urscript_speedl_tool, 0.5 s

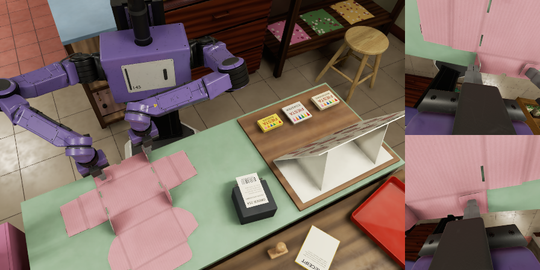R -375 1011 531, 7 100 3, -88 8 -47, 0. L -212 968 619, -2 100 0, -88 -2 -48, 0. Base. Camera 1031, 0 82 58, 100 1 0

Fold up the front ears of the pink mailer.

speedl(in_tool([0.000, 0.000, 0.000, 0.00, 0.00, 0.00]), a=5) # right
rq_move(255) # right
speedl(in_tool([0.000, 0.063, 0.059, -0.10, 0.00, 0.00]), a=5) # left
rq_move(241) # left
set_base([0.000, 0.000, 0.000])
